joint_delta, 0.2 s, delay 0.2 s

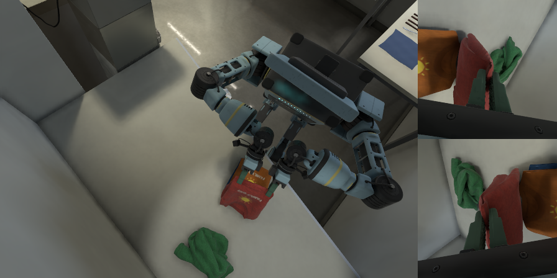R joints 139 21 -97 110 61 -78 -4, 575 -21 207, 68 10 -73, -72 -10 -68, 7. L joints 137 30 -94 120 59 -92 7, 549 102 205, 68 8 -73, 72 10 68, 7. Torso joints 312. Base. Camera 863 -68 1117, -36 -16 -92, -57 82 8

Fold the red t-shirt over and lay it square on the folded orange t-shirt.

R500509482569461484564499 L490496491555477471557501 B500500500
